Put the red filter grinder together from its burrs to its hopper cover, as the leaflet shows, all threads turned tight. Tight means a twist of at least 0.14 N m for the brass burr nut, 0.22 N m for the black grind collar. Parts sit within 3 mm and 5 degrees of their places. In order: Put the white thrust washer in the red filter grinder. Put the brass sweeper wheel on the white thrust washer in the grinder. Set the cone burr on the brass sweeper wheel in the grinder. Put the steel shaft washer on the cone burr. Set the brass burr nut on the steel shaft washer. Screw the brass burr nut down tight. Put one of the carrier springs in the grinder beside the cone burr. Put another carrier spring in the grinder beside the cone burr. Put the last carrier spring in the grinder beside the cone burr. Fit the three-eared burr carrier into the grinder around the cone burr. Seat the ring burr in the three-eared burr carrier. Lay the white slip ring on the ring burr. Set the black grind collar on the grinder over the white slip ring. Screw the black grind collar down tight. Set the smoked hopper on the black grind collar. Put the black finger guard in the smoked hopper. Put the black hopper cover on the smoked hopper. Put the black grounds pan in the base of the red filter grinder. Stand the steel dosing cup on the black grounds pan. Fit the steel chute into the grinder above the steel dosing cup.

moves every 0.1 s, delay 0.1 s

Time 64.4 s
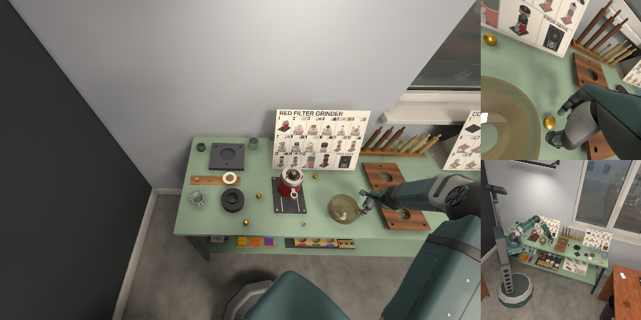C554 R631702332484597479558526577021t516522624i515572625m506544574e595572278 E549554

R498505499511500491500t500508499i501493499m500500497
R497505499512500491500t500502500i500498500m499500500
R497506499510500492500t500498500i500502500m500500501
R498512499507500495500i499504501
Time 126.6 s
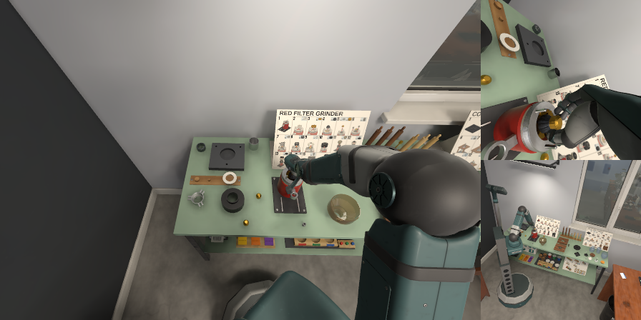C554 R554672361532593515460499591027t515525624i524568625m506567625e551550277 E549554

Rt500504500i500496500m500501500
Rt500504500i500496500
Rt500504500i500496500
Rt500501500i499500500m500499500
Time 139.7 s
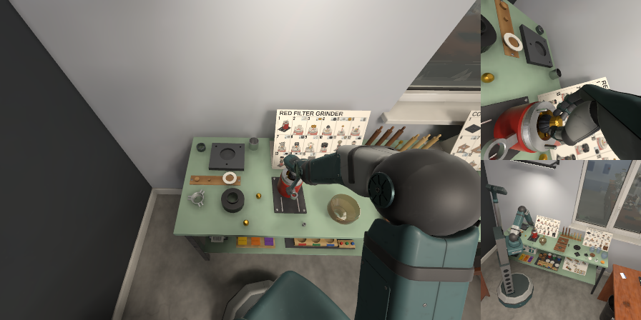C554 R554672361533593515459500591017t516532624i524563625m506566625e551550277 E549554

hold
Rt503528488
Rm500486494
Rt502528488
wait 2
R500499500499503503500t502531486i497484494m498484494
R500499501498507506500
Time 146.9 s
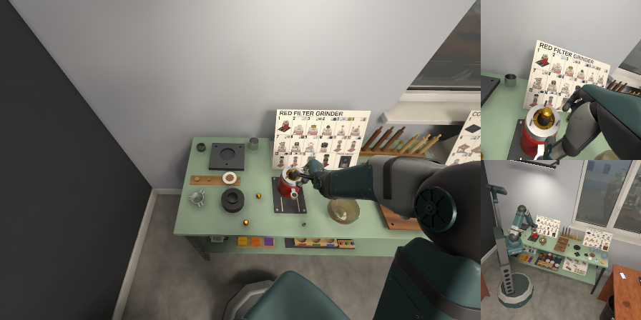C554 R558664350473595518549497587032t516512613i517575608m506544574e555543267 E549554

R505503481497495495500t499502500i500499500
R505503482497495495500t500506500i501493498m500500498
R505504481498495495500t500504499i500499500m500499500
R505504481498495495500t501501498m500499500
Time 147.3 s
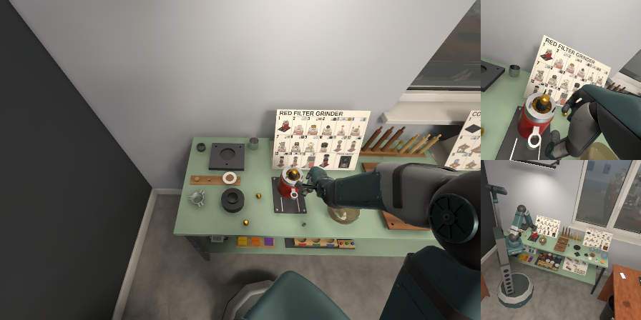C554 R560666342480597513543497590022t516519608i517569607m506544574e556541264 E549554

R504505482497495495500t501503498m500500501
R504506483497495495500t500504498i501494498m500500499
R505508483498495495500t499500500i499500500
R505509484498496495500t500500501i500501500m500501500
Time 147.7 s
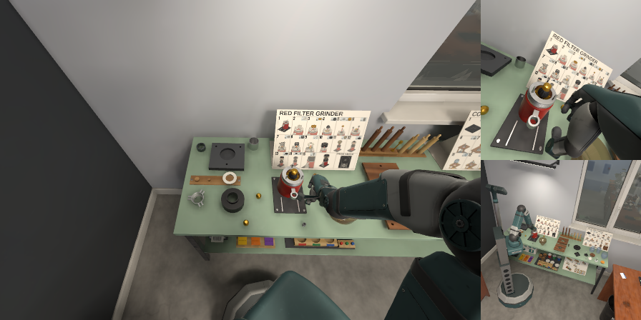C554 R562668335486599509536497593019t517523606i517570607m506543574e557539262 E549554

R504511485497496496500t500500501m500500501
R504513485497496496500
R504514486498497496500
R503515488499497497500
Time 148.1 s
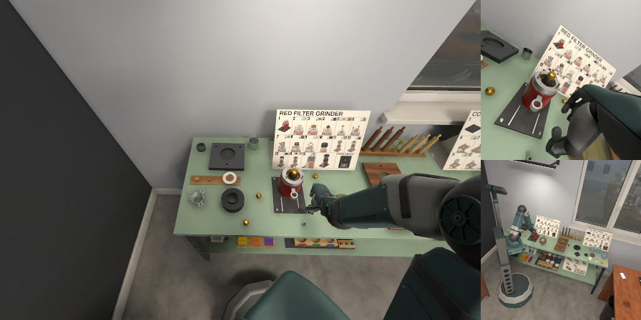C554 R564673327492600505530498595019t517523607i517570607m506543574e558540263 E549554

R503516489499497497500
R503517491498497497500
R503517492
R502518493499499498500
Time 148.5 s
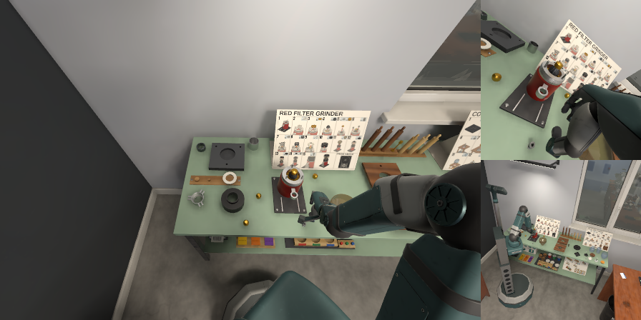C554 R566681322496600502525499597018t517524607i517571607m506543574e559543268 E549554

R502518493499498498500
R502519494
R501519495500499499500
R501519496500499499500
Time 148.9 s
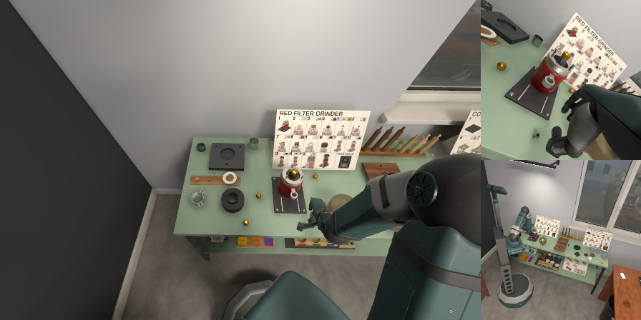C554 R567689320498600501523500597018t517524607i517571607m506543574e561549274 E549554

R501519497499499499500
R501519498
R501519498
R501520498
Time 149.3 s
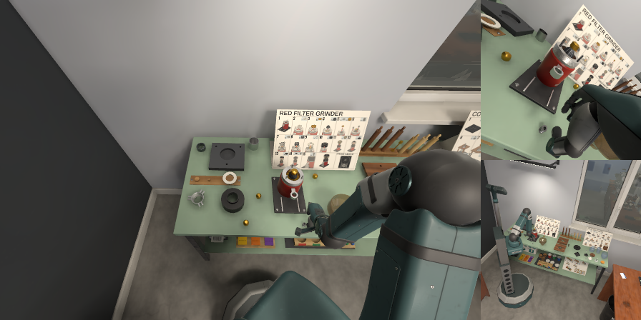C554 R567697318499600500522500598018t517524607i517571607m506543574e563556281 E549554

R500520498500499499500
R500518499
R500512500
R500505500
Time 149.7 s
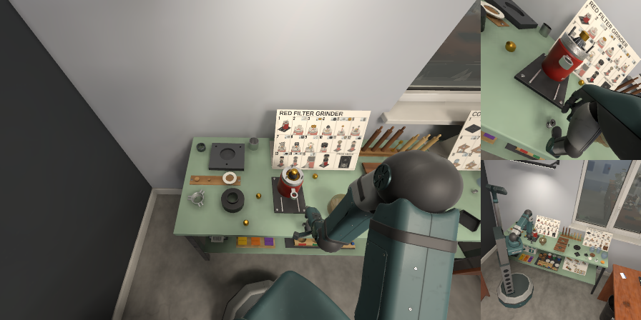C554 R567706318500600500521500598018t517524607i517571607m506543574e565564287 E549554

hold
hold
R500506500t501501499
R500512501t500503499i500498500m500500498
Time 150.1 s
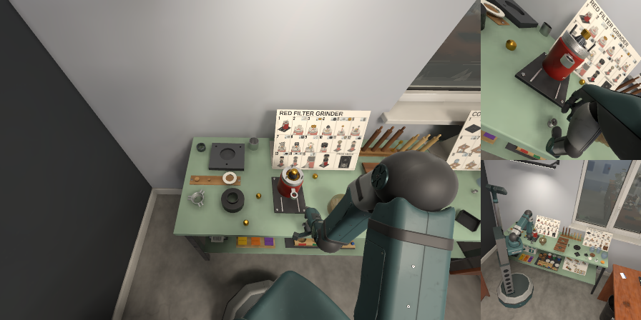C554 R567706318500600500521500598018t517524607i517571607m506543574e565565288 E549554

R500514501t500502500i500497501m500501500
R500513501t500502500i500498500m500500499
R500508500t500503499i500497499m500500497
Rt500499500i500499500m500500501
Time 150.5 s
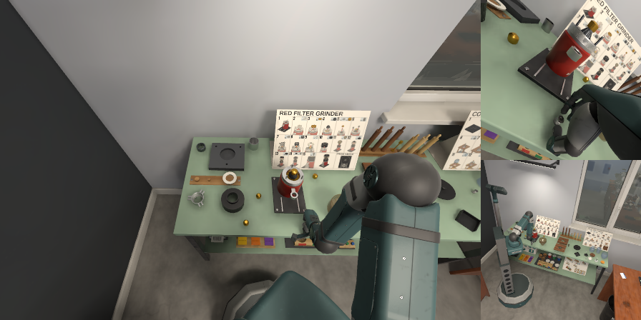C554 R567712318500600500521500598015t517526606i517568608m506544574e565571292 E549554

Rt500501499i500497499m500500499
Rt500499500i500499500m500500502
Rt500502500i500497499m500500499
Rt501504501i501496501m500500501
Rm500500501
Rt501504501i501496501
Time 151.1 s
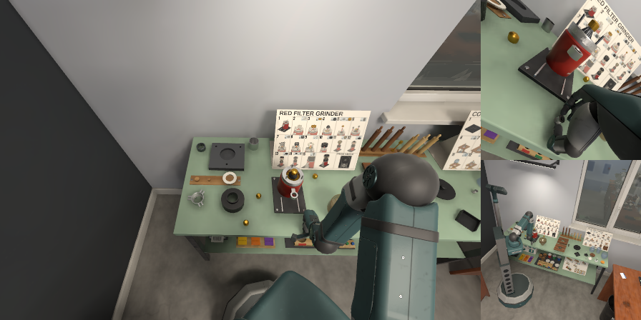C554 R567712318500600500521500598012t517527606i518565607m506543573e565572292 E549554

Rt500503500i500495500
Ri500495500
Rt500500499i500495500
Rt500498500i500499500
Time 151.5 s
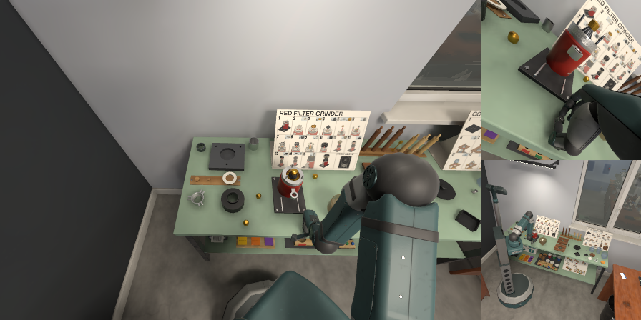C554 R567712318500600500521500598005t518532607i518560608m506543574e565572292 E549554

Rt500501499i500498499m500500499
Rm500500497
Rt500503499i500498499
Ri500497499m500500497
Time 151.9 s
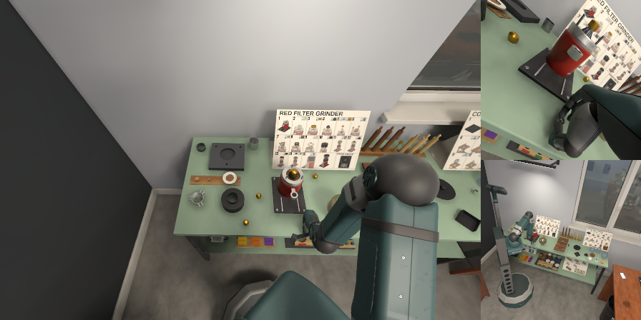C554 R567712318500600500521500598004t517532606i518558608m506543573e565572292 E549554

Rm500500497
hold
R500498500
R500488500
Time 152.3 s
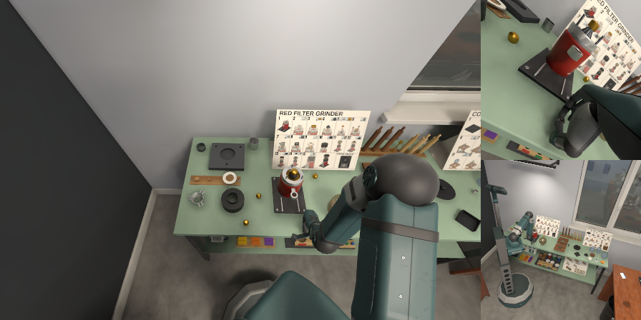C554 R567712318500600500521500598003t518533606i518558608m506543569e565572292 E549554

R500475500
R499463501
R498455503500499500500
R497451508
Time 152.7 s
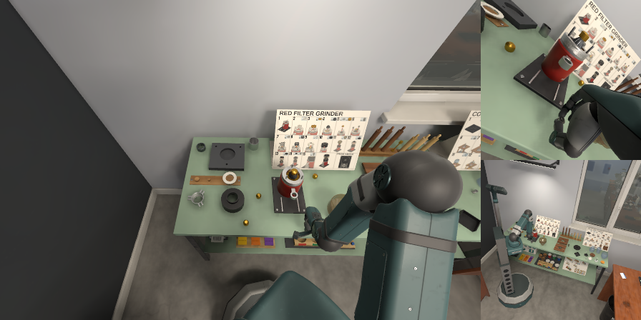C554 R567702318500600500521500598003t518533606i518558608m507543569e564562286 E549554

R495452513500498500500
R491457521500497500500i501496498m500500499
R489464530499496500500
R488470539499495500500m500501498
